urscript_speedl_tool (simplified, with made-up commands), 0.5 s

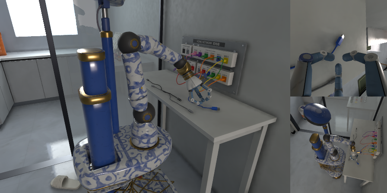R 310 399 864, 50 78 -36, -18 -31 -93, 23, tips 0 -20 133, 17 10 132, -17 10 132. Base. Camera 443, 0 39 92, 100 1 0

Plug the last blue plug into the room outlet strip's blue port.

speedl(in_tool([0.017, -0.015, 0.043, 0.23, 0.13, -0.34]), a=5)
rq_move(229)
set_thumb([0.000, 0.009, -0.003])
set_index([-0.012, -0.007, -0.005])
set_middle([0.012, -0.006, -0.005])
set_base([0.000, 0.000, 0.000])
